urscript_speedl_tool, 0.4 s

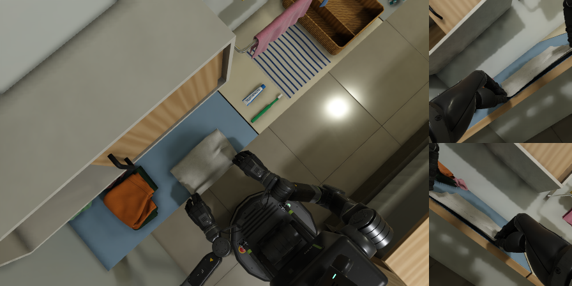R 92 1150 67, -45 81 37, -63 -58 51, 0, tips 14 45 124, 22 51 126, 2 46 125, -13 47 122, -28 49 109. L -69 1150 -80, -33 81 48, 47 58 -67, 0, tips 17 -42 126, 23 -53 126, 8 -49 127, -12 -47 122, -27 -49 109. Base. Camera 1179, 0 99 12, 100 0 0

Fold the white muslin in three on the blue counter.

speedl(in_tool([0.006, -0.003, -0.053, 0.39, 0.00, 0.00]), a=5) # right
rq_move(255) # right
set_thumb([0.000, 0.000, 0.000]) # right
set_index([0.000, 0.000, 0.000]) # right
set_middle([0.000, 0.000, 0.000]) # right
set_ring([0.000, 0.000, 0.000]) # right
set_little([0.000, 0.000, 0.000]) # right
speedl(in_tool([0.004, 0.004, -0.055, -0.40, 0.00, 0.00]), a=5) # left
rq_move(255) # left
set_thumb([0.000, 0.000, 0.000]) # left
set_index([0.000, 0.000, 0.000]) # left
set_middle([0.000, 0.000, 0.000]) # left
set_ring([0.000, 0.000, 0.000]) # left
set_little([0.000, 0.000, 0.000]) # left
set_base([0.000, 0.000, 0.000])
